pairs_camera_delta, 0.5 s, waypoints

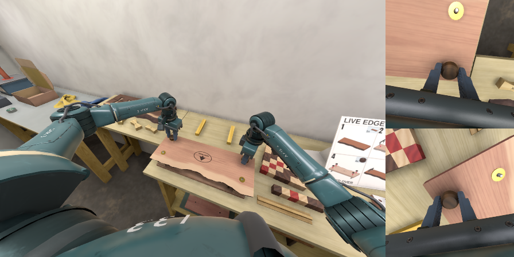R 236 135 576, 1 75 66, -59 53 -61, 32. L -108 43 677, 0 75 66, -87 -32 36, 32. Base. Camera 577, 0 -75 -66

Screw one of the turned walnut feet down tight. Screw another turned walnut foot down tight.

R: position x=+0 y=+1 z=+0 rotation rx=+0.0 ry=-0.1 rz=-0.1 grip=+10 | L: position x=+0 y=+0 z=+0 rotation rx=+0.1 ry=-0.1 rz=+0.5 grip=+15 | base forward=+0 left=+0 turn_left=+0.0
